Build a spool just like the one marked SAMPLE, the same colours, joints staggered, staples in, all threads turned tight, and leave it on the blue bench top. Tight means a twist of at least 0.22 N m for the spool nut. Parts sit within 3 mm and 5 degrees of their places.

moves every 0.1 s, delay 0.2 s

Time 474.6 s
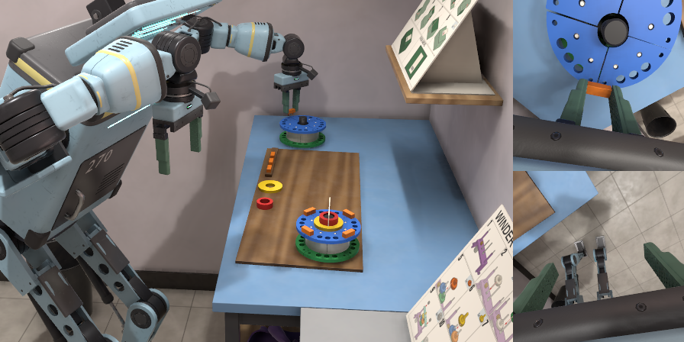C525 R461635557500600500459500409110e407597504 L528690780501600499419500441029e452622768

hold
L501501500
L501502500
L501504500
L500505500
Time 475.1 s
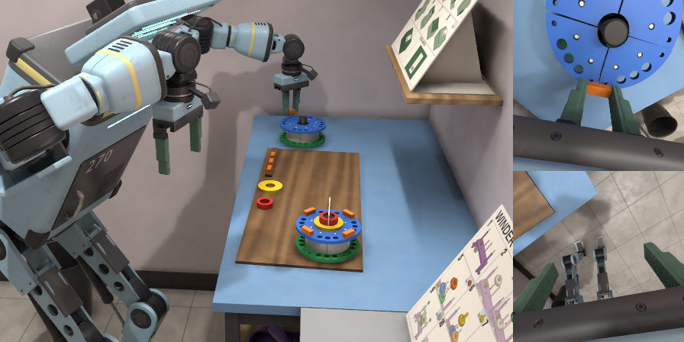C525 R461635557500600500459500409110e407597504 L528690781501600499419500442029e453623768

L500505500
L500505500
L500504499500501500500
L500504500500503500500
hold
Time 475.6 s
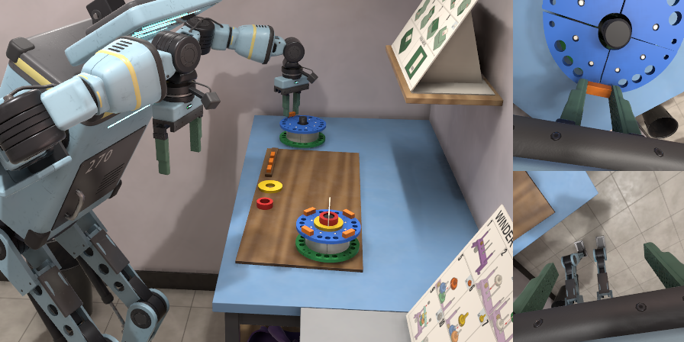C525 R461635557500600500459500409110e407597504 L528693780501600499418500442029e453623767

L500501500
hold
hold
L500501500500501500510
L500501500500501500506
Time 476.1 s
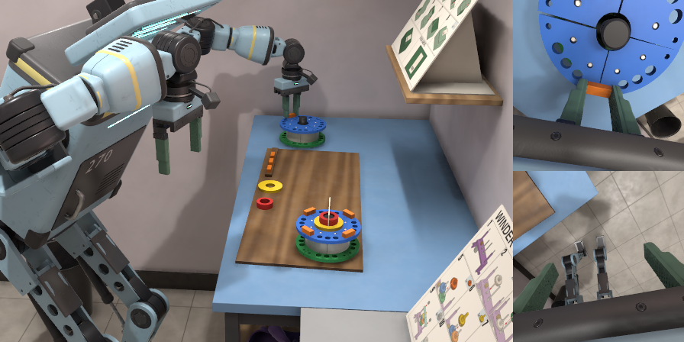C525 R461635557500600500459500409110e407597504 L528694780501600499417500444029e453623767

L500499500500500500500
L500494500
L500488499e498501501
L499483496500498500500e495499501
L497481489500495500503e493498502
